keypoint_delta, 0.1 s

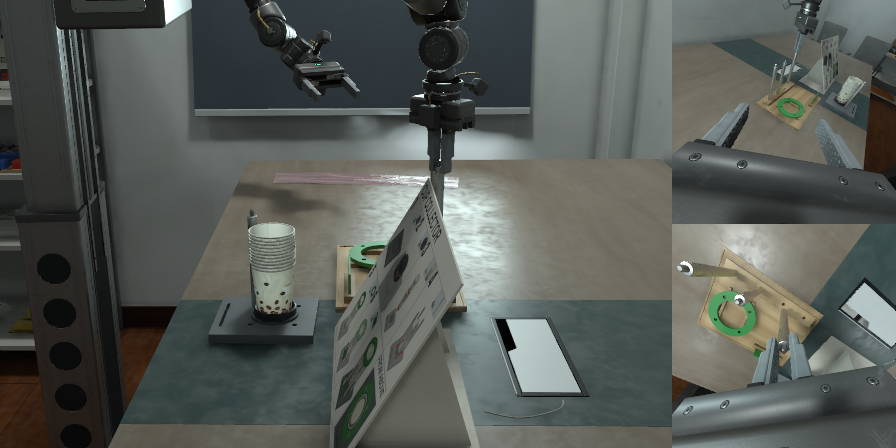R 182 390 1440, 0 100 0, 71 0 -70, 15. L -3 342 1883, 43 31 -85, -89 -2 -46, 88. Base. Camera 625, 0 33 94, 100 1 0

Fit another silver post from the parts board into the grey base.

R474499477510500487492500511 L500499499499501500499501500 B500500500
